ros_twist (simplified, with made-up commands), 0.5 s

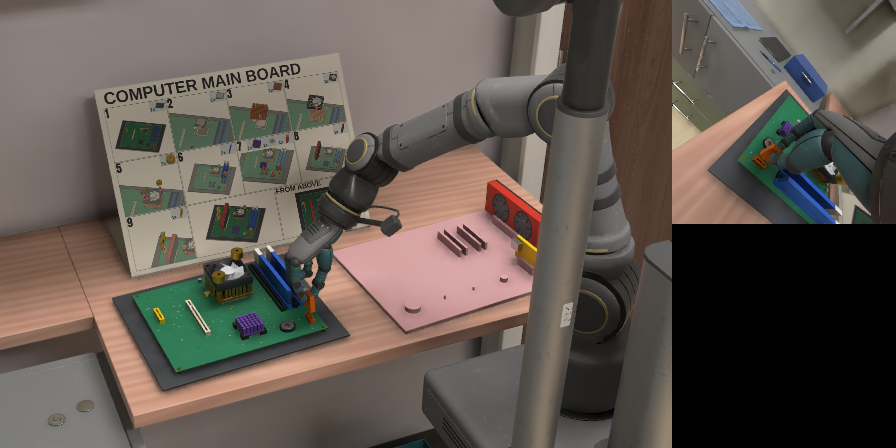R 315 305 936, 0 0 -100, -6 100 0, 0, tips 13 32 104, 14 48 105, 5 37 54. Base. Camera -858 780 1831, 78 -34 -52, -40 -92 1

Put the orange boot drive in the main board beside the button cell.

twist: {linear: {x: -0.001, y: -0.003, z: -0.003}, angular: {x: 0.03, y: 0.00, z: -0.04}}
gripper: {position: 0.000}
thumb: {thumb_x: 0.000, thumb_y: 0.000, thumb_z: 0.000}
index: {index_x: 0.000, index_y: 0.000, index_z: 0.000}
middle: {middle_x: 0.000, middle_y: 0.000, middle_z: 0.000}
cmd_vel: {linear: {x: 0.000, y: 0.000}, angular: {z: 0.000}}
